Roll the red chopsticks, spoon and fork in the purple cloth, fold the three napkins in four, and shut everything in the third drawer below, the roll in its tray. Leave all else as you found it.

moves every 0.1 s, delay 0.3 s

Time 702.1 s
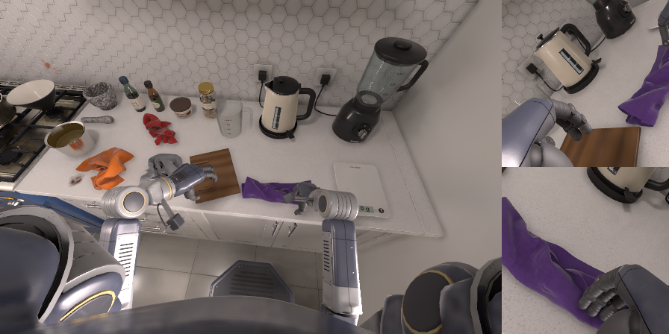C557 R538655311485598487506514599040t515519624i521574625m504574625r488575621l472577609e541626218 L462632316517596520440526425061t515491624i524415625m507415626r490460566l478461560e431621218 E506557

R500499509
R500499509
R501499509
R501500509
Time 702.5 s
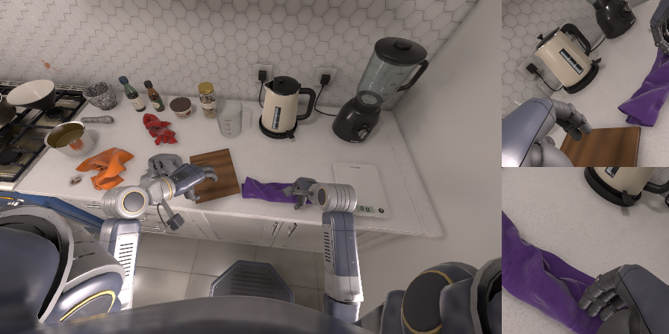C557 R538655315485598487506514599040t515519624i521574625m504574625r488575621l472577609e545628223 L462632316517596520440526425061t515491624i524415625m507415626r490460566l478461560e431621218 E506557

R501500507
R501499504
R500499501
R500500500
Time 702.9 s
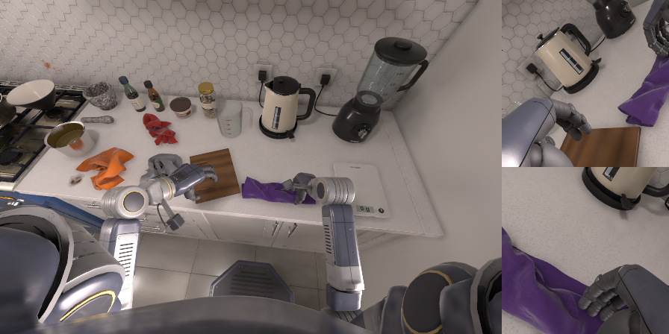C557 R539655320485598487506514599040t515519624i521574625m504574625r488575621l472577609e548629228 L462632316517596520440526425061t515491624i524415625m507415626r490460566l478461560e431621218 E506557

hold
hold
hold
R500496500t500502500m500499500r500494500l500494500
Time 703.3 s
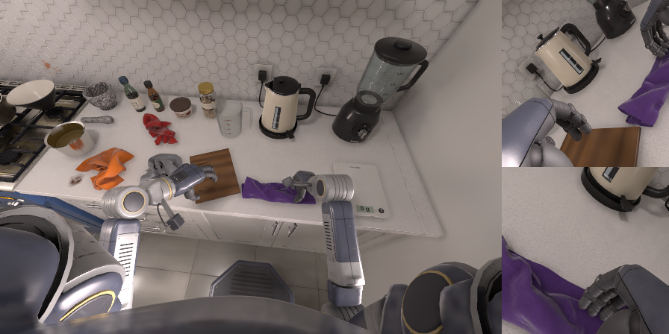C557 R539655321485598487506514599040t515519624i521574625m504574625r488575621l472577609e550629230 L462632316517596520440526425061t515491624i524415625m507415626r490460566l478461560e431621218 E506557

R499493501t500506499i500498500m500498499
R498489503t500505500i500496500m500495500
R497487505t500504500i500496500r500496500l500496500
R495488506500500499500t500503500i500496500m500496500r500496500
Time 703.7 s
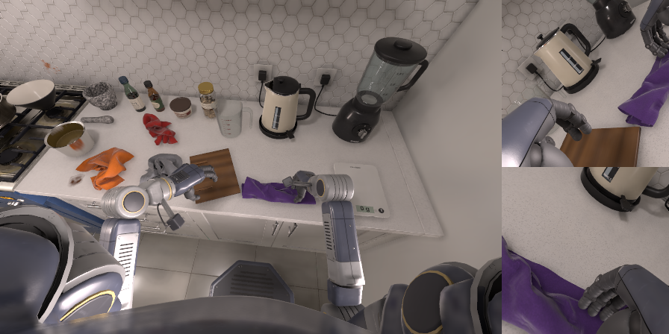C557 R539654321485598487506514599039t515520624i521574625m504574625r488574621l472575609e550629230 L462632316517596520440526425061t515491624i524415625m507415626r490460566l478461560e431621218 E506557

R492492506t500503500i500496500m500495500r500496500l500495500
R489497508499500499500t500503500i500496500m500495500r500496500l500496500
R486500509499500498500t500504500i500492500m500495500r500496500l500495500
R485500509499499497500i500496500m500495500r500496500l500496500
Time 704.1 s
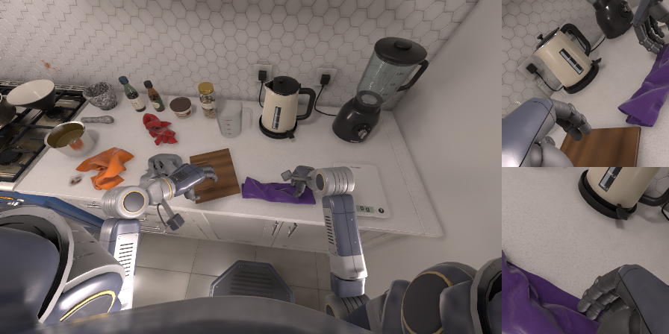C557 R537650324486598487506514599029t515525624i521570625m504569625r488567621l472569609e554629235 L462632316517596520440526425061t515491624i524415625m507415626r490460566l478461560e431621218 E506557

R484501509498499498500t499504500i500495500m500495500r500496500l500495500
R484501509498500498500t499503500i500496500m500495500r500496500l500496500
R486501509499500498500t500504500i500496500m500496500r500496500
R488502507t500504500i500496500
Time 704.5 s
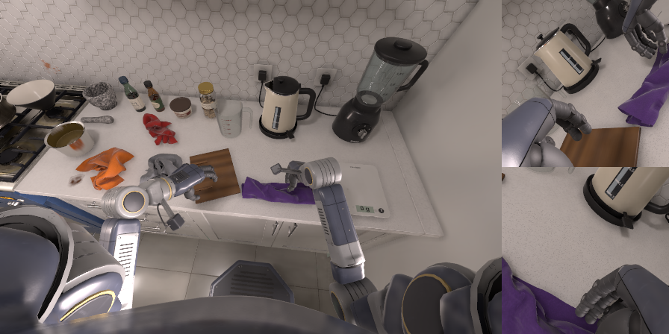C557 R532649328489598485506515599018t516529624i521563625m504563625r488562621l472563609e558629243 L462632316517596520440526425061t515491624i524415625m507415626r490460566l478461560e431621218 E506557

R491505504499500499500t500504500i500497500
R496507501t500501500i501500500
R499508499t500504499i500498499m500498499
R500510498t500502500i500499500m500499500
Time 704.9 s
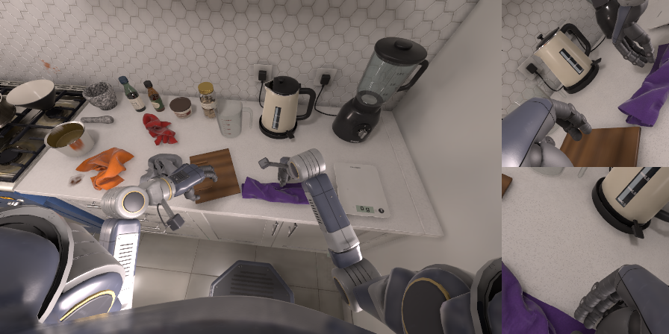C557 R526650331492598483506517598009t515534624i521558625m504557625r488558621l472559609e561628251 L462632316517596520440526425061t515491624i524415625m507415626r490460566l478461560e431621217 E506557

R501510498t500503500i500498500
R501509498t501506498i500497499m500499499
R501509498t500500501i500501500m499500500
R500507499i500501501
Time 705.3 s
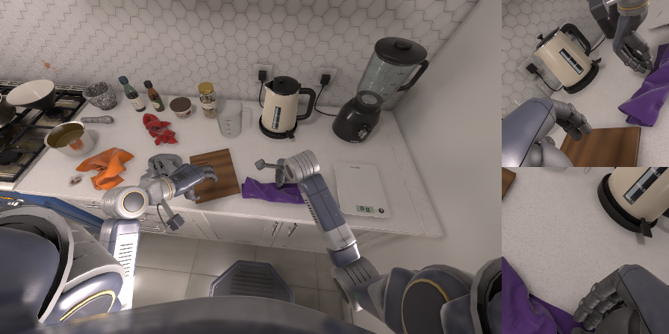C557 R524654332492598482507518598004t515537624i521556625m504556625r488557621l472559609e561628251 L462632316517596520440526425061t515491624i524415625m507415626r490460566l478461560e431621217 E506557

R500505499t499497501i500502501m500501501
hold
R500501499
hold
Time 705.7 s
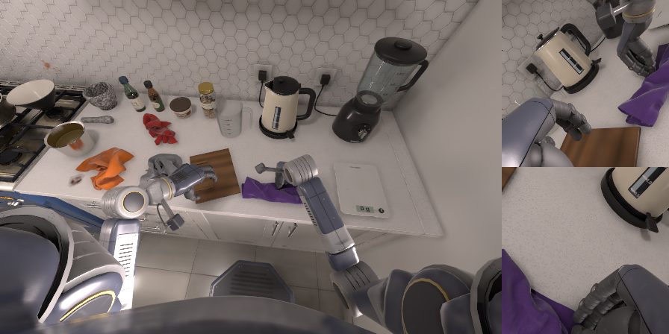C557 R525658332492598482507518598002t515538624i521556625m504556625r488557621l472559609e560628248 L462632316517596520440526425061t515491624i524415625m507415626r490460566l478461560e431621217 E506557

hold
hold
R500499499501500500500t500498500i500502500m500503500r500502500l501502500
R500499500502499500500t500496500i500504500m500505500r500504500l501504500
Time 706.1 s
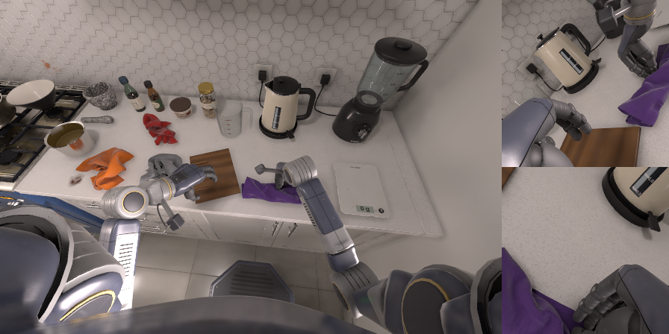C557 R524659332492598482507518598004t515538624i521556625m504556625r488557621l472559609e560628248 L462632316517596520440526425061t515491624i524415625m507415626r490460566l478461560e431621217 E506557

R501499500503499500500t500496500
R501499500504500500500t500496500i500503500m500503500r500503500l500503500
R500500501503500500500t500496500i500503500m500504500r500503500l500503500
R500500501503500500500t500496500i500504500r500504500l500503500
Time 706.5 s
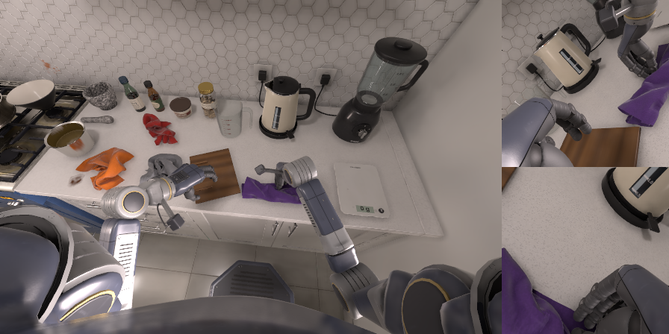C557 R524659332492598484506516598009t515535624i521559625m504559625r488560621l473562609e559628247 L462632316517596520440526425061t515491624i524415625m507415626r490460566l478461560e431621217 E506557

R501500502t500496500i500504500m500504500r500504500l500504500
R501500502502500500500t500496500i500504500m500504500r500504500l500504500
R500499502502500500500t500496500i500504500m500504500r500504500l500504500
R500499501502500500500t501496500i500504500m500504500r500503500l500503500
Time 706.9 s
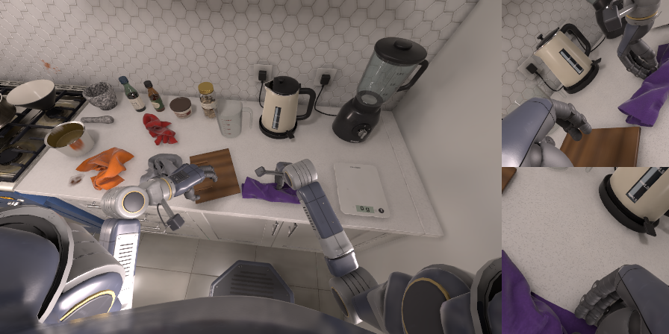C557 R524659333492599488506512599017t515531624i521562625m504563625r488563621l473565609e559629245 L462632316517596520440526425061t515491624i524415625m507415626r490460566l478461560e431621218 E506557

R500500501502500500500t501496500i500504500m500504500r500504500l500504500
R501500501t500496500i500504500m500503500l500504500
R501500501501500500500t500496500i500504500m500504500r500504500l500504500
R500499502t500496500i500503500m500504500r500503500l500503500
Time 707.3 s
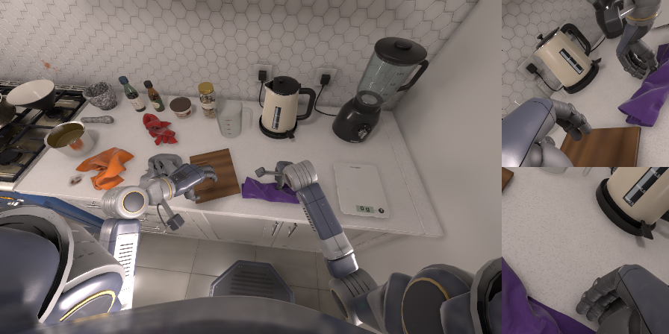C557 R524659334492599491506509599026t515526624i521568625m504568625r488568621l473570609e558629244 L462632316517596520440526425061t515491624i524415625m507415626r490460566l478461560e431621217 E506557

R500499502501500500500
Rt500499500
R501500500501500500500
hold
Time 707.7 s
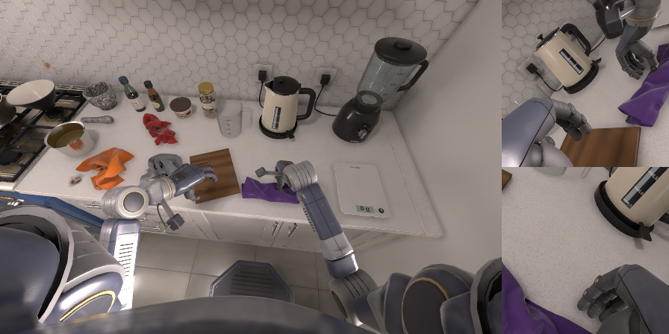C557 R525659335493599493506508600037t515521624i521573625m504573625r488573621l473575609e558629245 L462632316517596520440526425061t515491624i524415625m507415626r490460566l478461560e431621218 E506557

hold
hold
R500498498t500502500i500499500r500495500l500495500
R500497496t500507499i500497499m500499500
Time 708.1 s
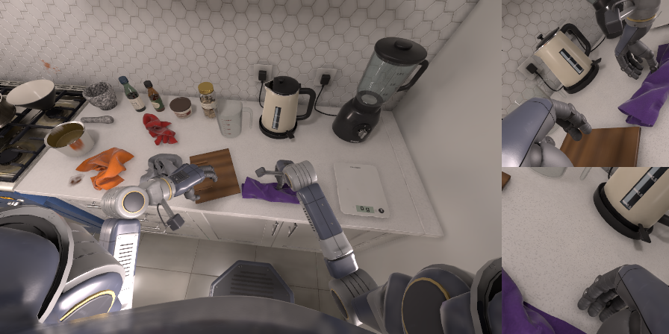C557 R525659336493600494506507600038t515520624i521573625m504573625r488573621l473575609e558629244 L462632316517596520440526425061t515491624i524415625m507415626r490460566l478461560e431621217 E506557

R500496495499500500500t501511498i500494499m500498500
R500496495t501507499i500496500r500498500l500498500
R500497496499500500500t500501501m500496501r500497500l500497500
R500499496498500500500t499499502i500497501m500492501r500495500l500495500
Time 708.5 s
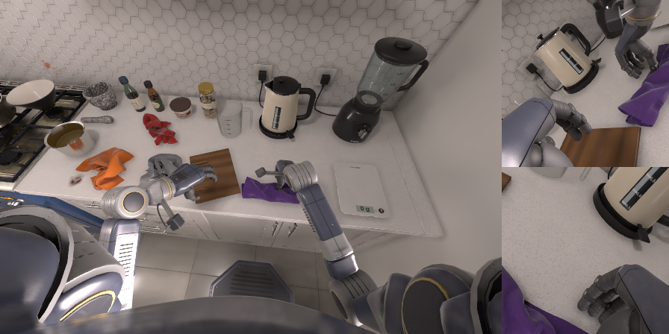C557 R525658335493600493506507600032t515525624i521571625m504573625r488569621l472571609e558629244 L462632316517596520440526425061t515491624i524415625m507415626r490460566l478461560e431621217 E506557

R500499496498500500500t499500501i500496500m500495500
R500499496498500500500t500503500i500495500m500494499r500495500l500495500
R500500496498500500500t500505500i500495500m500494500r500496500l500496500
R500500496498500500500i500495500m500495500r500495500l500495500
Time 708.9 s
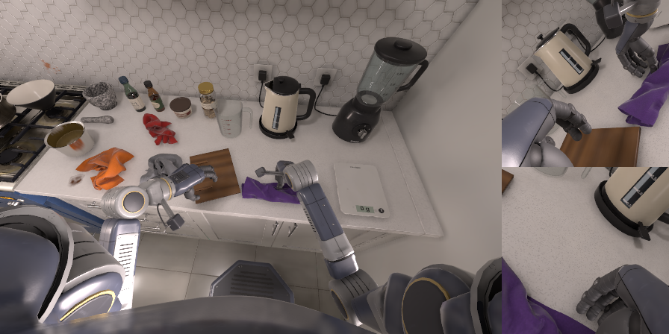C557 R525657333493599491506510599023t515528624i521567625m504567626r488565621l472567609e558629244 L462632316517596520440526425061t515491624i524415625m507415626r490460566l478461560e431621218 E506557

R500499496498500501500t500504500i500495500m500495500r500496500l500496500
R500499497498500501500t500505500i500495500m500496500r500497500l500497500
R501500497t500502500i500499500m500499500r500495500l500496500
R500502497499500500500t500507498i500497499m500498499r500495500l500495500
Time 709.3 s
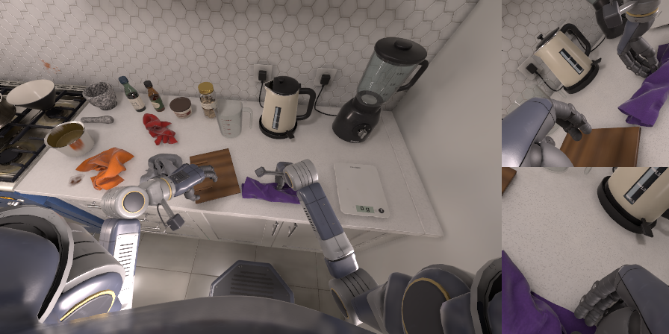C557 R524657332492599488506513599012t515533624i521560625m504560625r488559621l472561609e558629245 L462632316517596520440526425061t515491624i524415625m507415626r490460566l478461560e431621218 E506557

R500502498t500502500m500499500
R500503499t500505498i500496499m500498499r500497500l501497500
Rt501507498i500495499m500498500
R501502499t500498501i500501501m500500501r500504500l500504500
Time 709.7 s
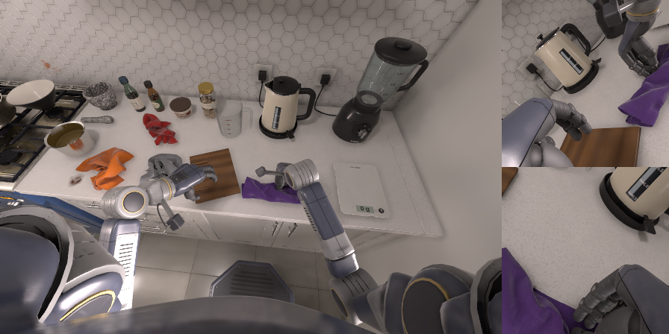C557 R524658331492599486506515599002t515539624i521556625m504557625r488553622l472555609e558629245 L462632316517596520440526425061t515491624i524415625m507415626r490460566l478461560e431621218 E506557

Rm500501501
Rl500504500
R500500499i500501500
hold
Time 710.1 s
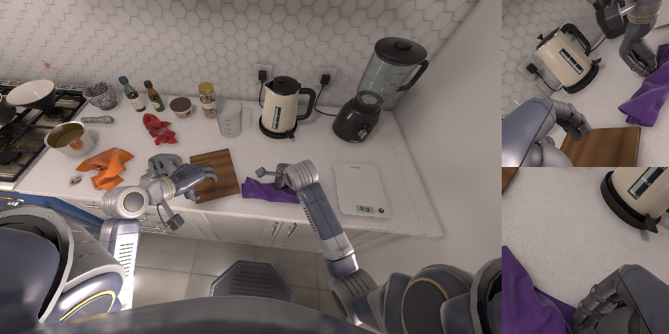C557 R525659331492599486506515599000t515540624i521554625m504556625r488554621l472556609e558629244 L462632316517596520440526425061t515491624i524415625m507415626r490460566l478461560e431621217 E506557

hold
hold
R500501499
R500502499m499501500
R500502498
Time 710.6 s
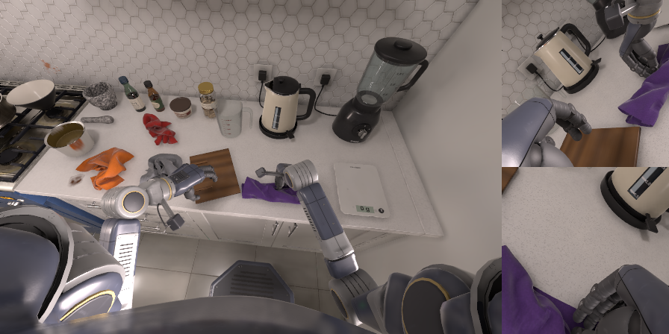C557 R524659331492599486506515599003t515538625i521556625m504556625r488557622l473559609e558629244 L462632316517596520440526425061t515491624i524415625m507415626r490460566l478461560e431621218 E506557

R500503498
Rm500502501
R500503498i500502501
hold
Rm500503502
